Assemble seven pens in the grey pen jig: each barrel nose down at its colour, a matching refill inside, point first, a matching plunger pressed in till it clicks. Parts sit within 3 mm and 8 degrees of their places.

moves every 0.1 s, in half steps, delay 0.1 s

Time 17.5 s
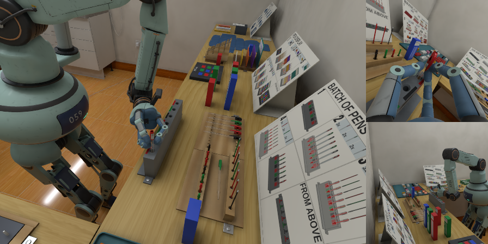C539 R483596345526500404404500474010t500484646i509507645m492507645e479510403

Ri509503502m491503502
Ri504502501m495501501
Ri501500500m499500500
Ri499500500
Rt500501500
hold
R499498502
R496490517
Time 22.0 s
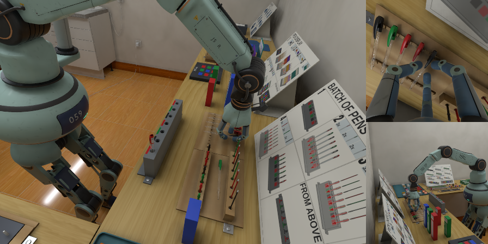C539 R548618378504598517475517405022t500481647i516509647m484510646e476505380

hold
hold
Rt500505500i496499500m504498500
hold
Rt500505500i496498500m504497500
Rt500501500i500499500m500499500
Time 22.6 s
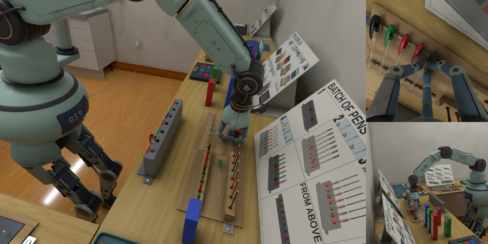C539 R548620378504599517475517405016t500484647i513508646m486509646e476506380

Rt500503498i496497498m504497498
Rt500507496i492495495m508495495
hold
Rt500508497i493495496m507495496
Rt500507497
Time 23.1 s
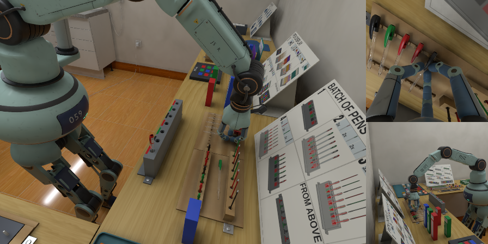C539 R548620378504598517475517405008t500486646i508506644m491506644e476506380

hold
hold
R500480500
R500458500500502500500
R493444497501506496500
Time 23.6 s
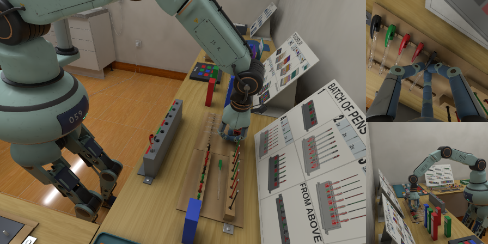C539 R548618378504598517475517405005t500486646i507506644m493506644e476505380

R485440495502514489500
R471436490503530479500
R458434487501544469500
R447432486497552462500
R443436486493554461500
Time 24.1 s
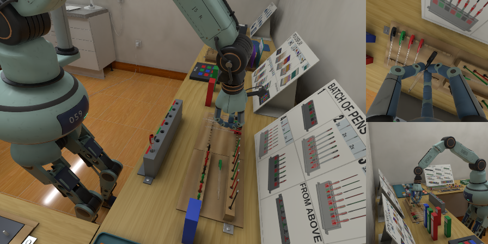C539 R543602376523596515459524412005t500487645i507506644m493506644e464483380

R441442485486552464500
R436446482482550465500
R431452479476548467500
R422462475470548470500
R420470473465546473500
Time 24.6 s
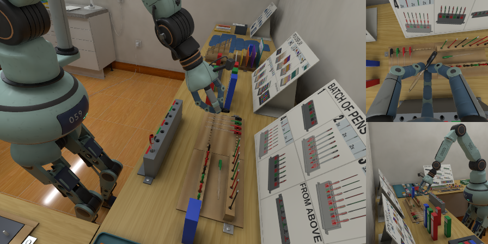C539 R528584371556581483431534435005t500487645i507506644m493506644e444461388

R423476477460540477500
R425482476455536484500
R425490476450534487500
R427498476444532490500
R429504477439530496500
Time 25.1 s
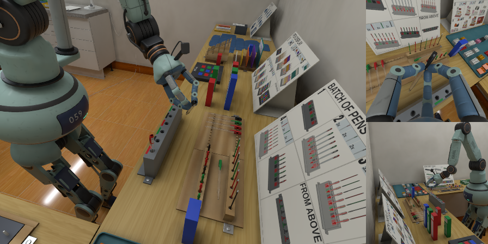C539 R506577362555553436417528452005t500487645i507506644m493506644e444461397

R433506479436526500500
R440508481439522502500
R453510484448518504500
R467510489460512503500
R485508495478506501500
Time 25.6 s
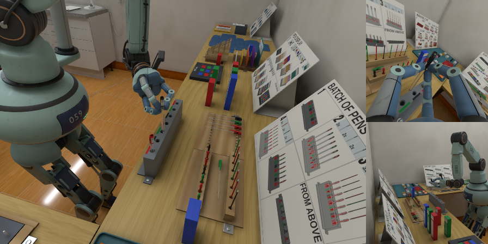C539 R487576355538509408407504462005t500487645i507506644m493506644e464482409

hold
R500502500498502500500
hold
hold
hold
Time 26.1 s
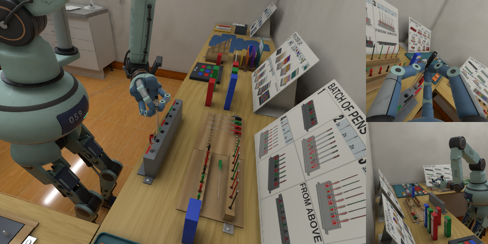C539 R485576355535500406406500465005t500487645i507506644m493506644e469489410

hold
R500512502
R499522504502500500500
R499528502
R500530500
R502536500
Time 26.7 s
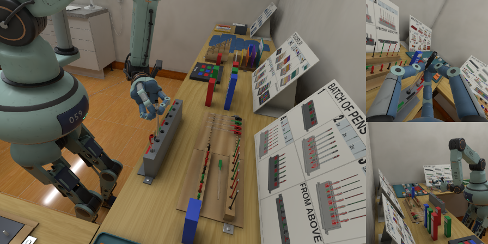C539 R485580355535501406406500465005t500487645i507506644m493506644e470493411

R502540500
R500544500
R500546498
R501544498
R501538498
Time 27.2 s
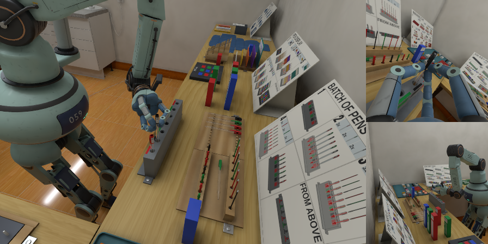C539 R485591355535500406406500465005t500487645i507506644m493506644e476505412

R501524498t500502499i499498499m499498500
Rt500497501i505501501m493501502
Rt500493501i509504502m490503503
Rt500493501i509504502m489504503
Rt500494501i508504502m490504502
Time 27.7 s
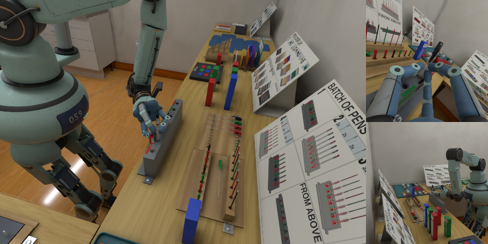C539 R485596355535501406406500465011t500485646i510507645m490507644e477510412

R500500500t500498501i503501502m495502502
Ri501500501m499500501
Rt500501500
hold
hold
R495490515
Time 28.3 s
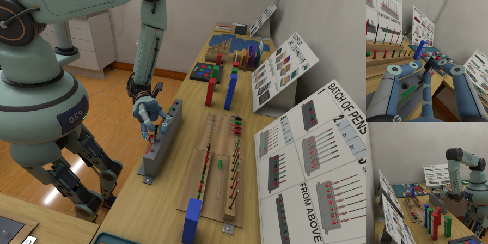C539 R485597355535501406406500465024t500480647i517510647m483510647e477510412

R490478529
R491460533
R499444529502500500500t500501500
R516436525512496499500
R532438523524490498500
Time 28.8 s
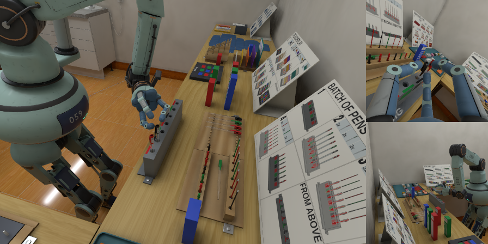C539 R484588361535501406406501465024t500480647i517510647m483510647e473500418

R542454523540484495500
R550472521554480492500
R556484522560478492500
R563490524563476496500
R568494525562474500500
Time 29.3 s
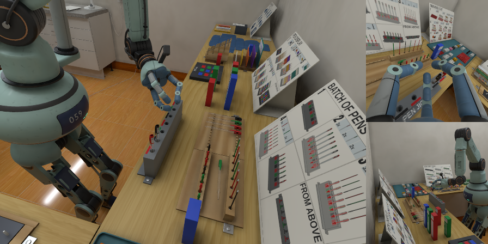C539 R496579368549534420413521456023t500481647i517510647m483510647e454471410

R572496528559470505500
R580502533556466510500
R582508536551460517500
R585514538545454525500
R583520540537452528500
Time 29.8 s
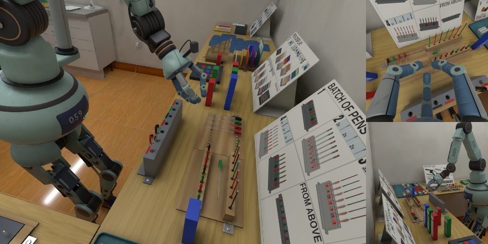C539 R517580378562570464424541449023t500481647i517510647m483510647e440458396

R578528537526450533500
R574534536519448537500
R573536539510448541500
R571538539501448541500
R566544538493448541500
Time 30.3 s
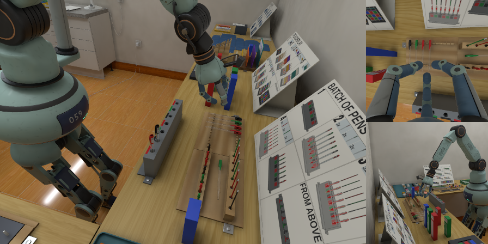C539 R537588389541591507441532426023t500481647i517510647m483510647e452467390

R564546536487450540500
R557550534480456538500
R548554532476464530500
R534554523483478516500
R520550514
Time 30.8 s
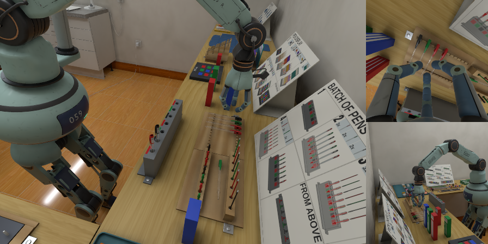C539 R552601399502600503472503404023t500481647i517510647m483510647e474497396

R507530504500500500500
hold
hold
hold
hold
